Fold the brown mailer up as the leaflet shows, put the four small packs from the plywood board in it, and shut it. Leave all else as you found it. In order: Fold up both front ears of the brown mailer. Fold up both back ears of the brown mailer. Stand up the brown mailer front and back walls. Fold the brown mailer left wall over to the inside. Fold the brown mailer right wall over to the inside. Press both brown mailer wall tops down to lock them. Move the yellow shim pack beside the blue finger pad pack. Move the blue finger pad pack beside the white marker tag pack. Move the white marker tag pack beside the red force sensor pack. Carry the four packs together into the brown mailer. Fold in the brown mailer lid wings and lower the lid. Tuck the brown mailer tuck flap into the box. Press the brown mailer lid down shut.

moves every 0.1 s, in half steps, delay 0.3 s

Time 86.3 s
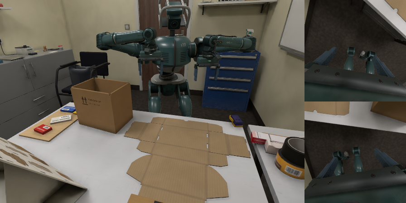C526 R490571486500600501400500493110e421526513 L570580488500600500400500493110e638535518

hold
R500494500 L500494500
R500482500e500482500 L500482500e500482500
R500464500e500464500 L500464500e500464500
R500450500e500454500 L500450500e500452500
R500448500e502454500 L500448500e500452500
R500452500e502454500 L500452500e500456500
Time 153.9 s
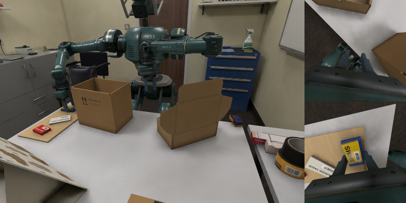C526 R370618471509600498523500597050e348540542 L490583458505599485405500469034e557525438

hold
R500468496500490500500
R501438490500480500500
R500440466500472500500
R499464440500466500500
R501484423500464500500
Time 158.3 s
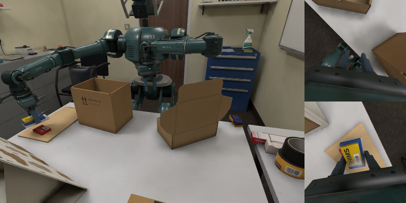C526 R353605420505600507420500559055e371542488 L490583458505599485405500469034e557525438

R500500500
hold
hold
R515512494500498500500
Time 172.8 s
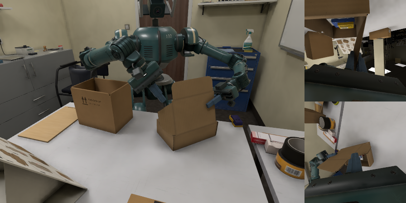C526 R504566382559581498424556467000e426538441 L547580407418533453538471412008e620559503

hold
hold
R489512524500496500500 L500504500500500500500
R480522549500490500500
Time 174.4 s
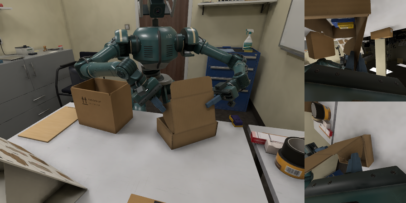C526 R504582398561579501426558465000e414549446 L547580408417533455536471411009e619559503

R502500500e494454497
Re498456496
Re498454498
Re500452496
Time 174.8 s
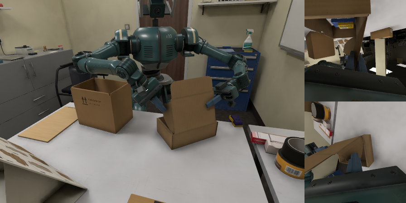C526 R505582398561579501426558465000e413540445 L547580408417533455537471411009e619559503

Re504452498 Le502498502
Re506456499
hold
hold
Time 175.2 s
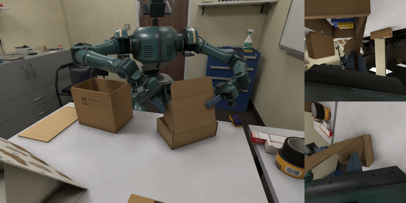C526 R505582398561579501426558465000e413530445 L547580408417533455537471412009e619559503

hold
R513508527498506498500 L498506504487496495500
R522518548494512499500 L493510513476498489500
R516524548492512499500 L492514519468498486500
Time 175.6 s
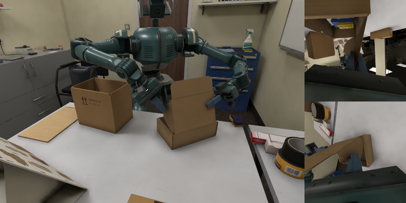C526 R505582398561579501426557465000e413527445 L547580408417533455537471412009e620559503

R506526534490508499500 L490516521466498484500
R497530523490506499500 L490518521464498484500
R496532517490506499500e493488505 L488520522464500484500
R496534515490506499500 L488522520464500484500
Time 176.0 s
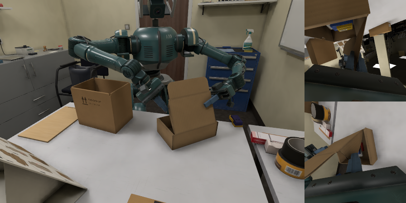C526 R507586406562578492424556467000e411525446 L546582411420530449534454418009e621561506

R497532512492506499500 L488522520468500486500
R501522508 L490516513479502490500
hold
R504502500500500502500 L491506505
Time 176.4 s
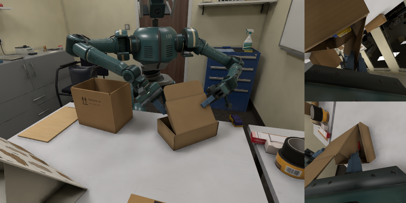C526 R506592409562577483423555467000e408523448 L545585414424524440529430434008e622565513

hold
hold
R481476478
R461448460
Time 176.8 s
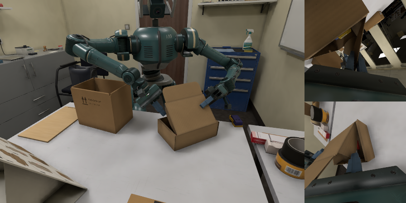C526 R506594410563576481424555466000e407524448 L544586415425523438527425439008e621567516

R463420460499500508500
R481408476500498516500
R499402488499496524500
R510406497497494529500e546428495
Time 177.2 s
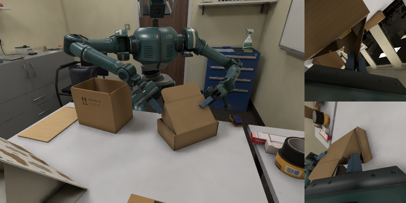C526 R501587405562576482423554467000e404523450 L544587416424523439527425439008e621568515

R536424514498494530500
R560448531498494530500
R577474541498496530500
R584490546497496529500
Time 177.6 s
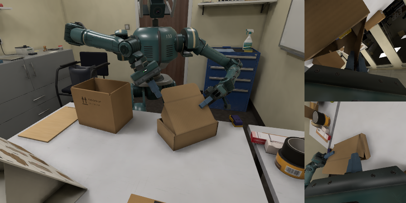C526 R501567403548586482416540463000e408512450 L544587416424523439527425439008e621568515

R583502553497494529500e614462496
R577512557497494529500e615468504
R568526560497494529500e612480509
R556538566497496527500 L498502502500500500500
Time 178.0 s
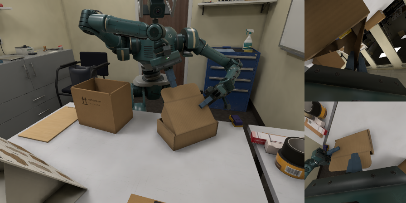C526 R520562414526595482411517459000e434498447 L543587416424523439527425439008e621568515

R523550562498498516500 L497506504494500497500
R492560553 L495512507487502493500
R482568538 L495512507487502493500
R488570522502500500500 L497508504491500495500
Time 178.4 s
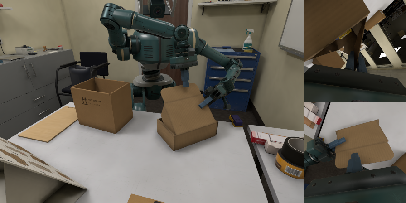C526 R531568425510598481410501456000e452495449 L543587416424523439527425439008e621568515

R498570502 L498504502492500497500
R505570487e521530489 L498502502492500499500
R511558476e521532489 L497502504494500499500
R515546470e521534489 L493502509494502499500
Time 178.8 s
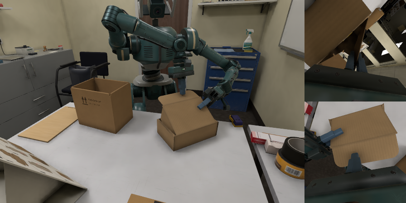C526 R528581433509598481410500456000e453498448 L543589417425521437522418447009e620571517

R514536468 L491504509494504497500
R511526475 L491506509492504497500
R506522483 L491512511487504493500
R503526494 L490518513481504490500
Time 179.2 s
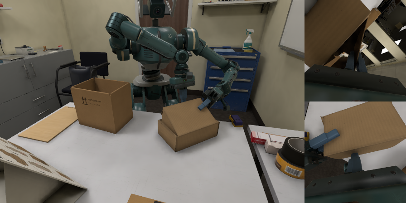C526 R530592429509598482410500456000e457504446 L543590417427519435520415452008e619572519

R500528500 L490522513478504488500
R496520502 L491522511478504488500
R495478509 L493516509
R495434509
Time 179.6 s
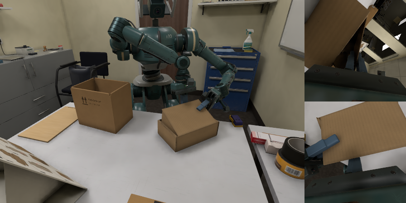C526 R531598427509598482410500456000e459508445 L543592418428515433515408463008e617577521

R498422504
R503442492
R514484468
R524516449e526526495
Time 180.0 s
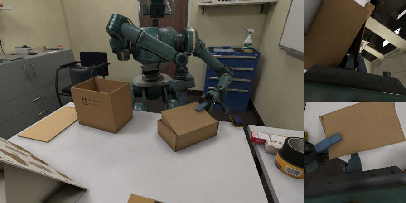C526 R529592430509598482410500456000e458505445 L542594419428512432512405470008e614582524

R520522461
hold
hold
hold
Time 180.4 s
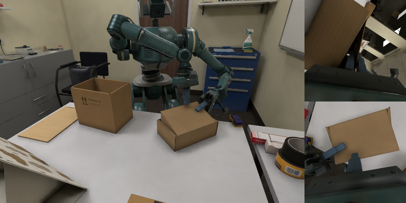C526 R533589423509598482410500456000e458505445 L542594419427512432512405470008e614582524

hold
hold
L500506502500500498516
hold
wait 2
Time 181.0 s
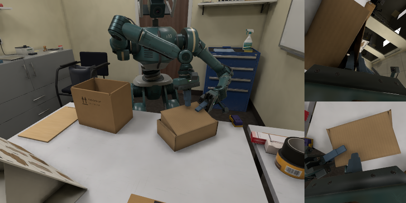C526 R533590422509598482410500456000e460506445 L542594419427512432512405470008e614582524

hold
hold
L509500509
L525498525
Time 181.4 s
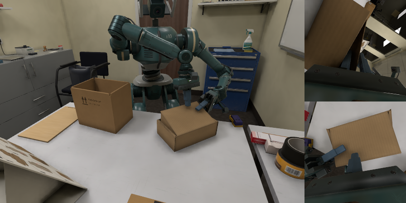C526 R533590422509598481410500456000e460506445 L542594419427513432511405470024e614582525

L543496541
L555492552
R496510502 L557492554e524474564
R491526505 L555490552500502502500e519472560
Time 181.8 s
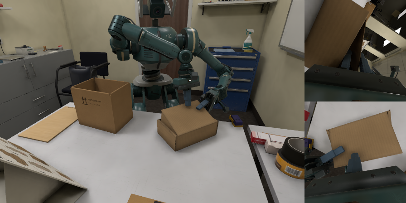C526 R533589422510598482410501456000e460506445 L544594421427513432511405470024e615581527

R489536507 L545486541e516474548
R491536507 L530478529e512476533
R495532505 L520472518500500500500e513476521
R497534504 L518470516
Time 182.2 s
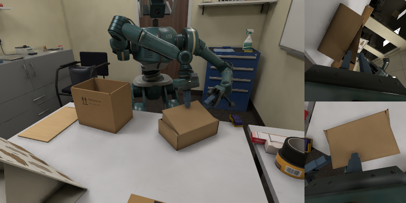C526 R532592423510598481410500456000e459507445 L555592432427513432511405470024e619576540

R498532504 L514478512
R500526502 L507488505
R500516500
hold
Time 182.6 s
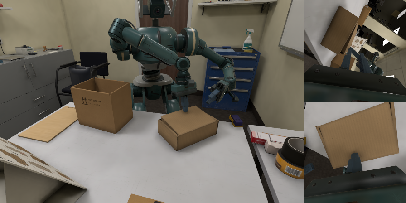C526 R531599424510598482410500456000e460510444 L561587437427513433511405470024e622571546

hold
hold
hold
hold
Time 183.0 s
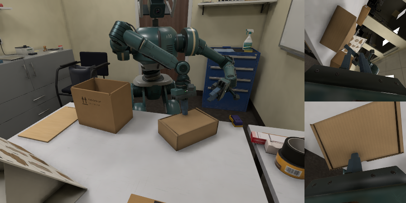C526 R531602424509598482410500456000e460512444 L562586438427513433511405470024e623570547

L500498502
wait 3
R493466505500500500540 L501488508500500500536
R481432508500500500540 L504474518
R463420514500500500540 L505466524e509476521
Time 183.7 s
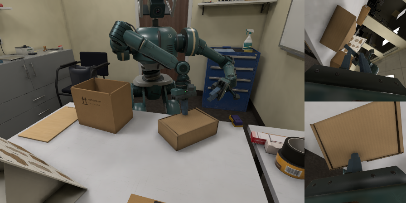C526 R531602424509598482410500456000e460512444 L562585438427513433511405470024e623569547

R450432520500500500540 L505468522e505482522
R442436523500500500540 L504470520e505482522
R442440523500500500534 L504470520e504480520
R461464515 L503480512
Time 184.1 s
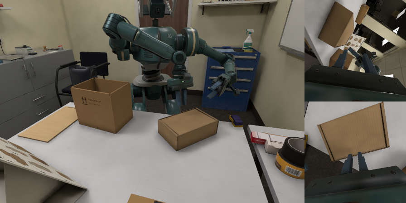C526 R524588427510598481410500456026e451502445 L563579442427513433511405470055e625565551

hold
hold
hold
hold
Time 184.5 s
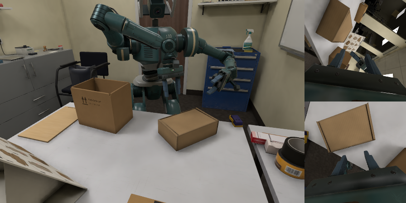C526 R516580430510598481410501456058e442496448 L564575445427513433511405470060e625562554

hold
hold
hold
hold
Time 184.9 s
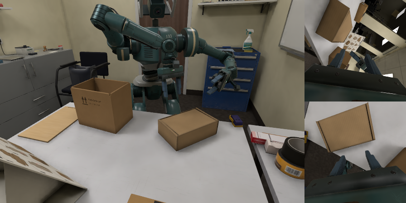C526 R516580430510598481410500456060e442496448 L564575445427513433511405470060e625562554

hold
hold
hold
hold
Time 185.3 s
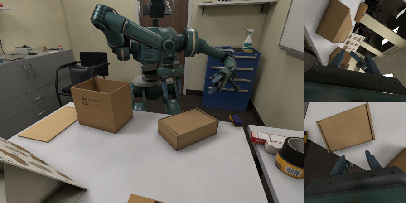C526 R516580430510598481410500456060e442496448 L564575445427513433511405470060e625562554

done
